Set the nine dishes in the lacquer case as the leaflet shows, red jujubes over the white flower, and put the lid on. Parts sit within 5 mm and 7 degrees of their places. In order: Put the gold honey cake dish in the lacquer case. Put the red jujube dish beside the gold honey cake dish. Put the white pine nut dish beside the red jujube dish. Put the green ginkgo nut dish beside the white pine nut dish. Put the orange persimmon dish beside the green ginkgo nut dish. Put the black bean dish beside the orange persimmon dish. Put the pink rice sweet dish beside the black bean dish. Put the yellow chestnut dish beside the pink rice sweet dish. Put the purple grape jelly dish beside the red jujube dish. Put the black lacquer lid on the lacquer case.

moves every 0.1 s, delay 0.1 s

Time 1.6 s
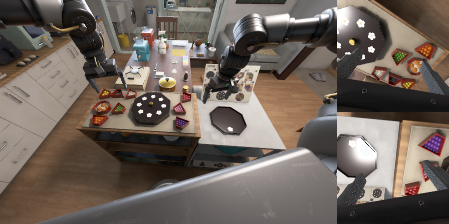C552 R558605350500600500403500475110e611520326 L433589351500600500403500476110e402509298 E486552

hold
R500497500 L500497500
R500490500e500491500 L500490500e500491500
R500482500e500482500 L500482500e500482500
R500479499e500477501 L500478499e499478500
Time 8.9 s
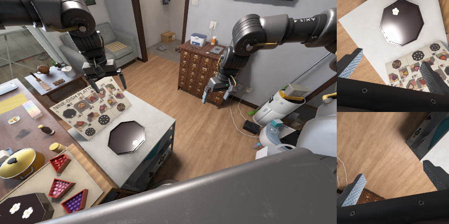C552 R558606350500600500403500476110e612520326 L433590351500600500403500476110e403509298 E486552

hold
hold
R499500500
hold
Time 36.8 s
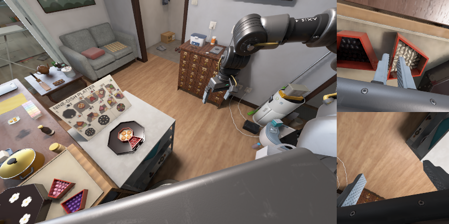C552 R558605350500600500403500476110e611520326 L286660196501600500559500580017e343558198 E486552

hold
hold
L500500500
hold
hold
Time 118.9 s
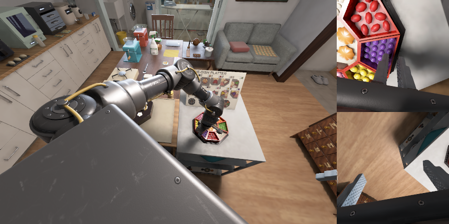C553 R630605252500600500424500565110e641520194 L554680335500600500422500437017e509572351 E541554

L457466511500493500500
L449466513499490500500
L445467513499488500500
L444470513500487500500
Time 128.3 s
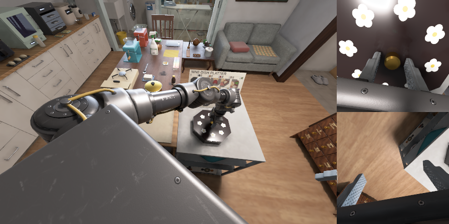C553 R630605252500600500424500565110e641520194 L577677353500600500490500401046e527579330 E541554

L487448492
L477443487
L467448480
L458458476e463461534
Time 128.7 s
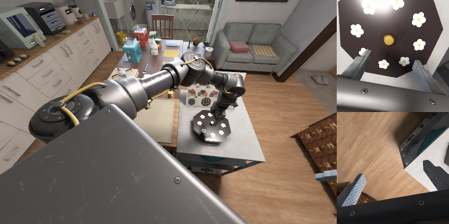C553 R630605252500600500424500565110e641520194 L571657349500600501490501401080e517564347 E541554

Re500502499 L454468473e466466528
L458481475499500501500e473479520
L468489481
L482497489
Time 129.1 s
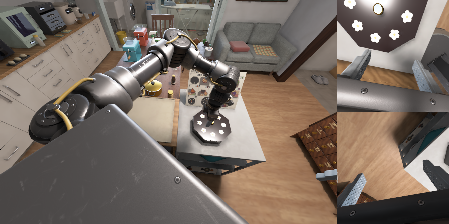C553 R630605252500600500424500565110e641520194 L555644340501600501490501401080e504551358 E541554

hold
hold
L499500500
hold
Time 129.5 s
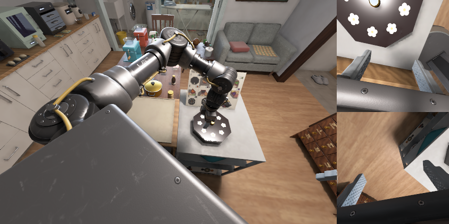C553 R630605252500600500424500565110e641520194 L552644338500600500490500401080e501550360 E541554

hold
hold
hold
hold
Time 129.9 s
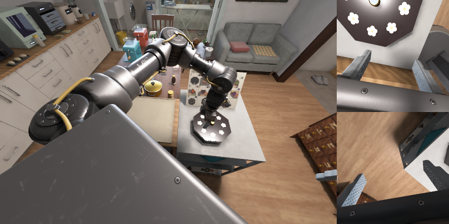C553 R630605252500600500424500565110e641520194 L552644338500600500490500401080e501550360 E541554

hold
L500500500
hold
hold
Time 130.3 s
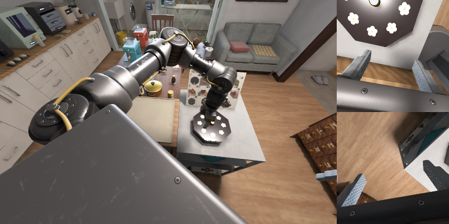C553 R630605252500600500424500565110e641520194 L552644338500600500490500401080e501550360 E541554

hold
hold
hold
hold
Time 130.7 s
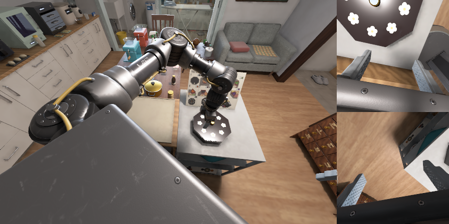C553 R630605252500600500424500565110e641520194 L552644338500600500490500401080e501550360 E541554

done
